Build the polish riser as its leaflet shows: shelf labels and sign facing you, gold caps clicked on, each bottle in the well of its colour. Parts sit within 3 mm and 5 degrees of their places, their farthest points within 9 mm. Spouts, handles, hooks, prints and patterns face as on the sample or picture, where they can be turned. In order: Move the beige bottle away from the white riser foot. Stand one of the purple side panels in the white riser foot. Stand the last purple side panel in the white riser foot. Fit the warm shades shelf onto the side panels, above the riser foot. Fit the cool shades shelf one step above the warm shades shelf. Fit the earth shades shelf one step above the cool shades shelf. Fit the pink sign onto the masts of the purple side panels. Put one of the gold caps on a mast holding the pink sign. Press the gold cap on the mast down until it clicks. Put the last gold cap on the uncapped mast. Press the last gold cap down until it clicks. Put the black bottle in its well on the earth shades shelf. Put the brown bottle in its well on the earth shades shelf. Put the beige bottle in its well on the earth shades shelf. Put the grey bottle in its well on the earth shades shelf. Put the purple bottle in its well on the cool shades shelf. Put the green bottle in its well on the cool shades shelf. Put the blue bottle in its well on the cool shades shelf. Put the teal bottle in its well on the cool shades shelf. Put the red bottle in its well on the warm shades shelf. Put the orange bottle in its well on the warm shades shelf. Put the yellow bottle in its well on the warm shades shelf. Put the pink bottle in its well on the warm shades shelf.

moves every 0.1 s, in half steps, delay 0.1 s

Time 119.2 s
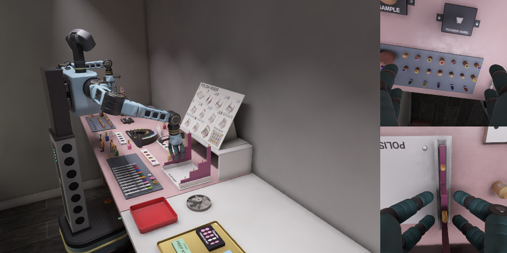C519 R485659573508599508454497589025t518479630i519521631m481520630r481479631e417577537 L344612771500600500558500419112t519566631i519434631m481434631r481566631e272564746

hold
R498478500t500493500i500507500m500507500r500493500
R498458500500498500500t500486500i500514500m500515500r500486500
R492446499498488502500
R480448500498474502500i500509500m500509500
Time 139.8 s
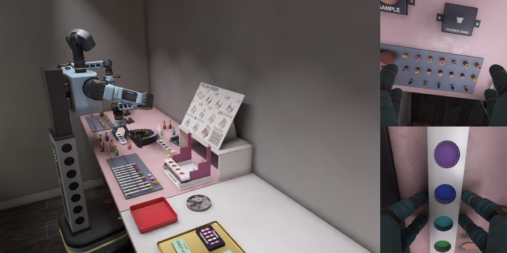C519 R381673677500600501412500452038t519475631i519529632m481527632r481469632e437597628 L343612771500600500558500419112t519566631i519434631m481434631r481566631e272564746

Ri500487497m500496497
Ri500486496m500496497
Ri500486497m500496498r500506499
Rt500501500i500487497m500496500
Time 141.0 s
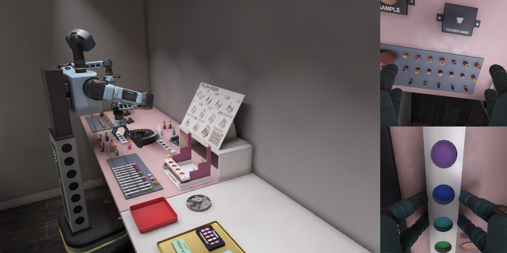C519 R382671677500600500412500452032t518476630i519524631m481524630r481475630e437597628 L344613771500600500558500419112t519566631i519434631m481434631r481566631e272564746

R530416483m500457474
R532422484
R528440485
R517464490500502500500
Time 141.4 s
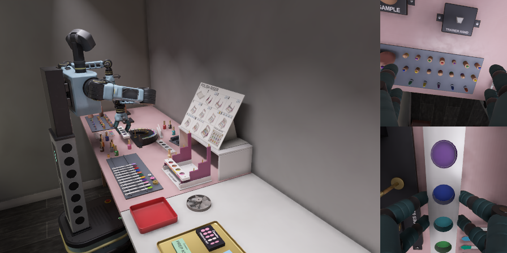C519 R386659675500600501412500452032t518476630i519524631m481524630r481475631e441590624 L343612771500600500558500419112t519566631i519434631m481434631r481566631e272564746

hold
hold
hold
hold
R524484481
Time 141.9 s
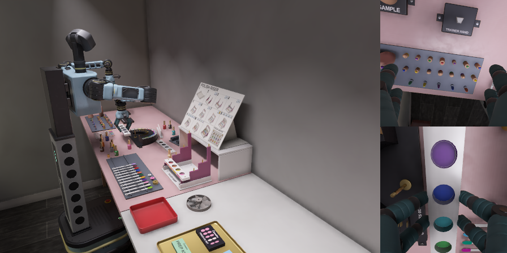C519 R388656674500600501412500453032t518476630i519524631m481524630r481475631e443587622 L343612771500600500558500419112t519566631i519434631m481434631r481566631e272564746

R553468464
R592454441
R618448424
R634452409498500500500
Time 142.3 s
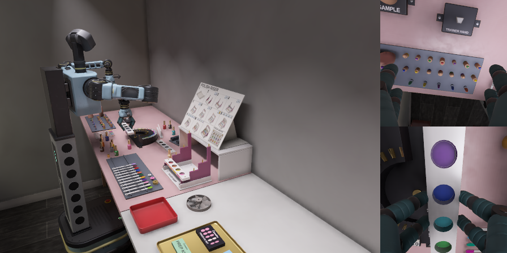C519 R397651668500600501412500452032t518476630i519524631m481524630r481475631e446584614 L343613771500600500558500419112t519566631i519434631m481434631r481566631e272564746

R641458402
R643468398
R644476392e470470331
R642480388
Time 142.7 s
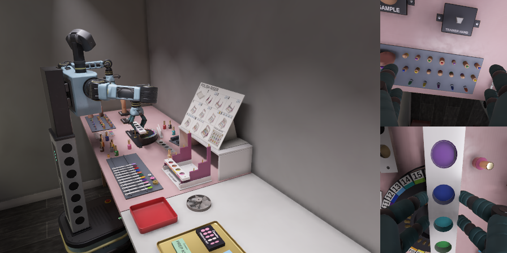C519 R420645653499600501412500452032t518476630i519524631m481524630r481475631e449578586 L344612771500600500558500419112t519566631i519434631m481434631r481566631e271564746

R639482382
R632482375
R628482370
R621484364
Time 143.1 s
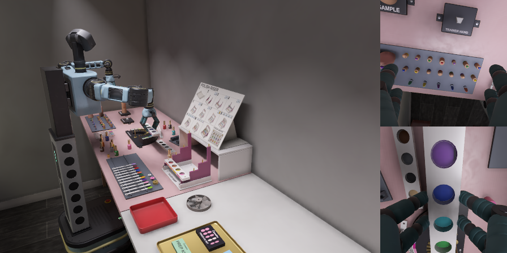C519 R442642635499600501412500452032t518476630i519524631m481524630r481475631e441575561 L344612771500600500558500419112t519566631i519434631m481434631r481566631e271563746

R616484359498502498500
R609484352
R601484347
R595484344
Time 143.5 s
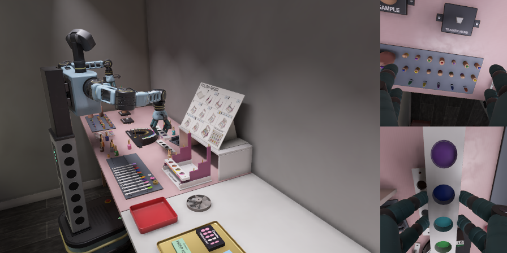C519 R461639613499600501412500453032t518476630i519524631m481524630r481475631e428574546 L344612771500600500558500419112t519566631i519434631m481434631r481566631e272563746

R590484340e443504459
R586486339e451506470
R582490337e462506477
R578498334t500528488i500455472e475504487
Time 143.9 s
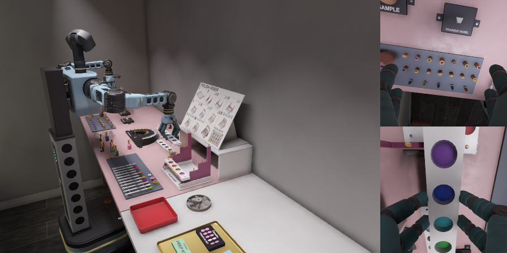C519 R476637588500600501412500453032t518476630i519524631m481524630r481475631e419575538 L344612771500600500558500419112t519566631i519434631m481434631r481566631e272564746

R576508336e489502495
R571526343e504502502
R566540357
R550548387
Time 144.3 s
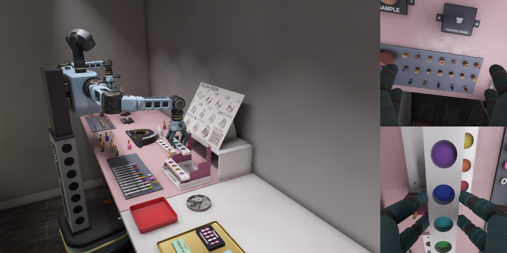C519 R488639562499600501412500453032t518476630i519524631m481524630r481475631e416575536 L344612771500600500558500419112t519566631i519434631m481434631r481566631e272564746

R534546421498502498500
R517530456
R507516479
R501504492
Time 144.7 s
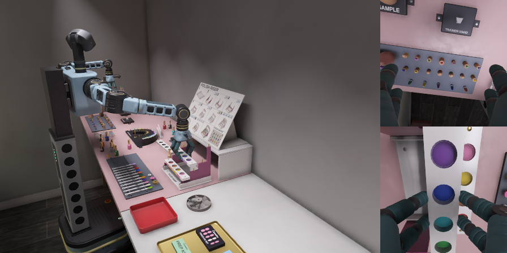C519 R494646550499600501411500454032t518476630i519524631m481524630r481475631e419575539 L344612771500600500558500419112t519566631i519434631m481434631r481566631e272564746

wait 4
R498498502
hold
hold
R498496502
Rt500528489m500457473
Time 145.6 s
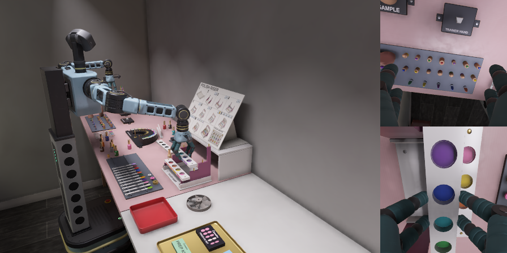C519 R494646549500600500411500454032t518476630i519524631m481524630r481475631e420575539 L344612771500600500558500419112t519566631i519434631m481434631r481566631e272564746

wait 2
R502508504500498502500
R507516507500496504500
R507520507
R503520504
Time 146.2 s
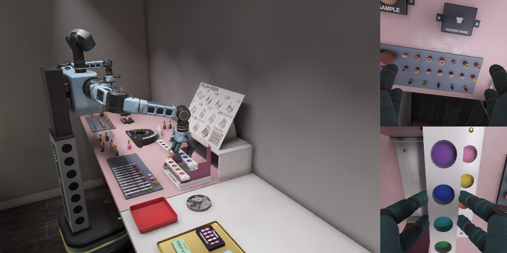C519 R494647550499600500412499453032t518476630i519524631m481524630r481475631e421575540 L344612771500600500558500419112t519566631i519434631m481434631r481566631e272564746

R500520502
R498522500
R498522500
R498522500
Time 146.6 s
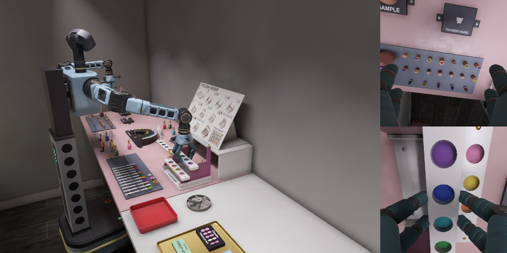C519 R495651551498600500412498452032t518476630i519524631m481524630r481475631e423576541 L344612771500600500558500419112t519566631i519434631m481434631r481566631e272564746

hold
hold
hold
hold
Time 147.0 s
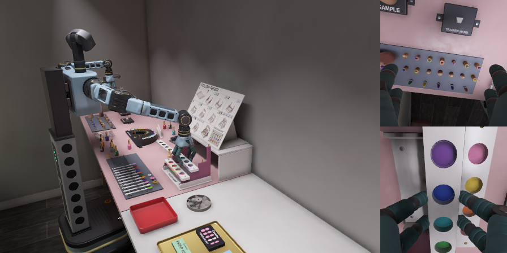C519 R495654551499600500412499452032t518476630i519524631m481524630r481475631e423576542 L344612771500600500558500419112t519566631i519434631m481434631r481566631e272564746

Rt500521492i500463481m500465482r500535484
R498502500t500507498i500486496m500487496r500513497
Rt500499500i500501500m500501500r500499500
Rt500497500i500503500m500503500r500497500
Rt500496500i500505500m500505500r500495500
R498500500t500491500i500510500m500510500r500491500
Rt500492501
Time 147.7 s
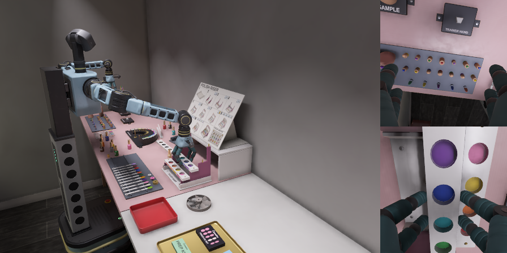C519 R495654551498600500412499452039t518472630i519528631m481527630r481472631e424576542 L344612771500600500558500419112t519566631i519434631m481434631r481566631e272564746

Rt500495501i500505500m500506501r500495500
hold
hold
R498482500
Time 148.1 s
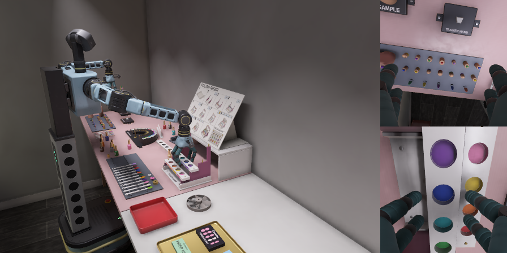C519 R495654551498600500412499452054t518465631i519535631m481535631r481465631e423576542 L344612771500600500558500419112t519566631i519434631m481434631r481566631e272564746

R494464501
R480446514500498500500
R462436532
R434440567500498500500
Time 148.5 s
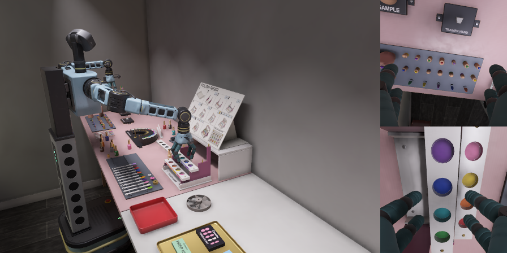C519 R494648552498600500412499452054t518465631i519535631m481535631r481465631e422575540 L344612771500600500558500419112t519566631i519434631m481434631r481566631e272564746

R413450600e445502469
R400474629500498500500e458506477
R396496645e475506487
R401514653e500504500
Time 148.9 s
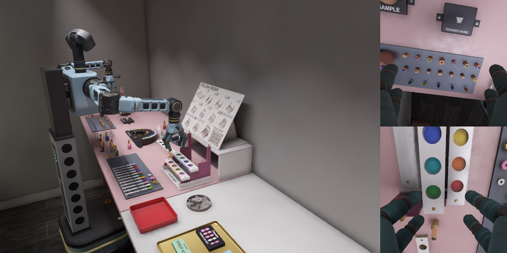C519 R481641568500600499413499451054t518465631i519535631m481535631r481465631e414575535 L344612771500600500558500419112t519566631i519434631m481434631r481566631e272564746

R406522660
R419524668
R431526673502498500500
R446524679
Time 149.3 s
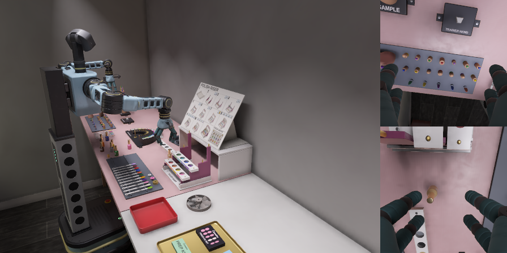C519 R467644593500600499413499451054t518465631i519535631m481535631r481465631e416575537 L344612771500600500558500419112t519566631i519434631m481434631r481566631e272564746

R462524681
R475530676
R484544667504498500500e600510627
R487566643e581516627
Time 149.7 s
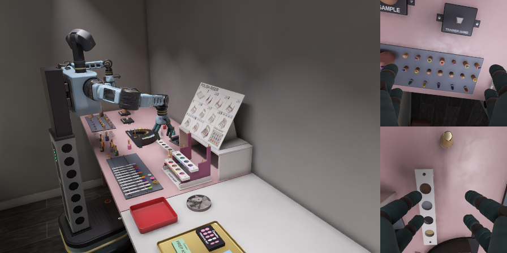C519 R462649622500600499413499450054t518465631i519535631m481535631r481465631e433576550 L344612771500600500558500419112t519566631i519434631m481434631r481566631e272564746

R488584613e561524614
R491582575e538524583
R493568543
R496544520502500498500
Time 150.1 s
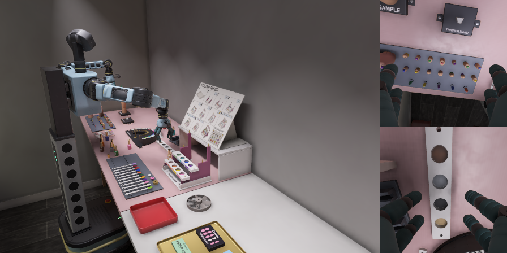C519 R460661640500600499414499449054t518465631i519535631m481535631r481465631e444578569 L344613771500600500558500419112t519566631i519434631m481434631r481566631e271564746

hold
hold
hold
hold
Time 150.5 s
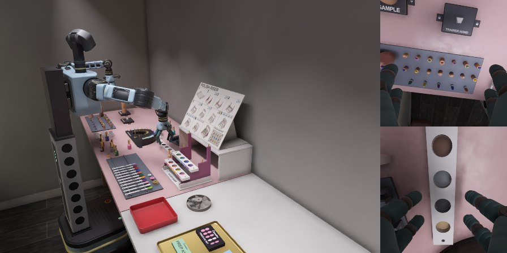C519 R460665641500600500414500449054t518465631i519535631m481535631r481465631e445580572 L344612771500600500558500419112t519566631i519434631m481434631r481566631e271564746

hold
hold
hold
R498500496
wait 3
R502518500
R504536502
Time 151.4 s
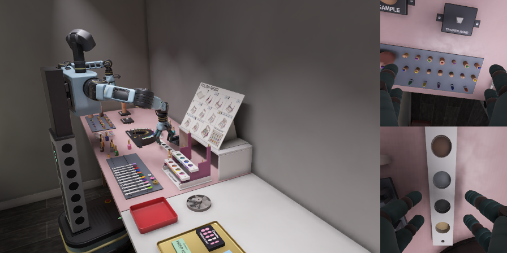C519 R460665641500600500414500449054t518465631i519535631m481535631r481465631e445580572 L344612771500600500558500419112t519566631i519434631m481434631r481566631e272564746

R502546502
R502542500500500500500
R500528500
hold
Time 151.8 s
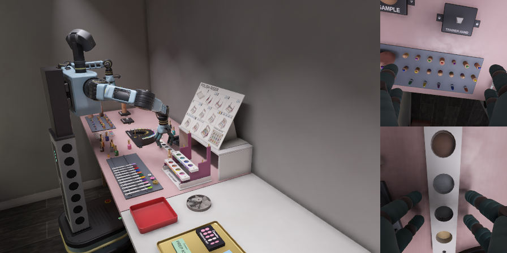C519 R461671642500600500414500449054t518465631i519535631m481535631r481465631e446583574 L344612771500600500558500419112t519566631i519434631m481434631r481566631e272564746

R498504498
hold
hold
Rt500508500i500492500m500492500r500508500
Rt500514499i500491500m500486499r500510500
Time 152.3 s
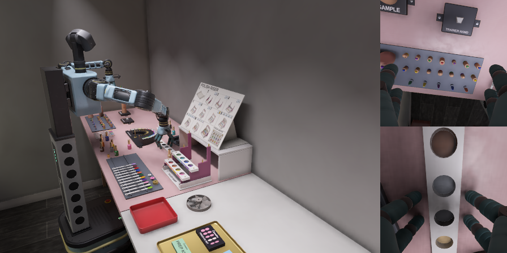C519 R461673642500600500414500449054t518465631i519535631m481535631r481465631e446583575 L344612771500600500558500419112t519566631i519434631m481434631r481566631e272564746

hold
Rt500505500m500493500
Rt500506500i500494500m500493500r500505500
Ri500491500m500494500r500506500
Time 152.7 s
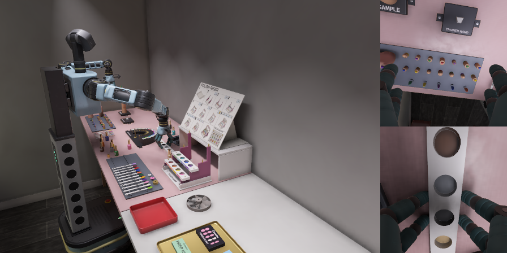C519 R460673642500600500414500449037t519475631i519529631m481527631r481473631e446583575 L343612771500600500558500419112t519566631i519434631m481434631r481566631e272564746

Ri500489499r500507500
hold
Ri500496499r500500499
Ri500494498
Ri500493497r500500498
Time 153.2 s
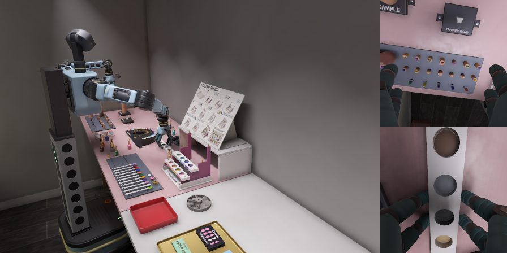C519 R460673642500600500414500449035t519476632i519528632m481527632r481474631e446583575 L343612771500600500558500419112t519566631i519434631m481434631r481566631e272564746

Ri500491497r500502498
Ri500489497r500503499
Ri500488497r500504500
R500502498t500513496i500483496m500481494r500515497
